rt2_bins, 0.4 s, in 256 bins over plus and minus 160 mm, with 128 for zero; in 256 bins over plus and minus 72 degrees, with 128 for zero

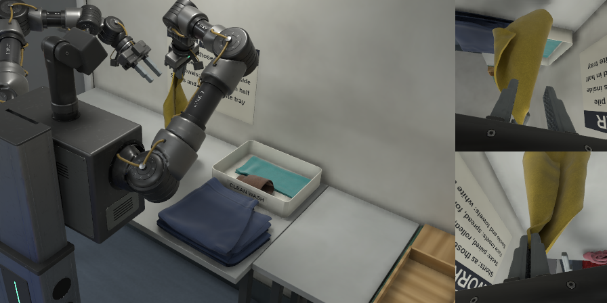R 558 33 1122, 34 33 -88, -94 13 -31, 3. L 555 143 1083, 11 -79 -61, 99 4 14, 36. Base. Camera -718 -937 1847, 72 44 -54, 55 -84 5

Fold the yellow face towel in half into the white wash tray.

0 128 128 128 128 128 128 255 128 128 128 128 128 128 171 128 128 128
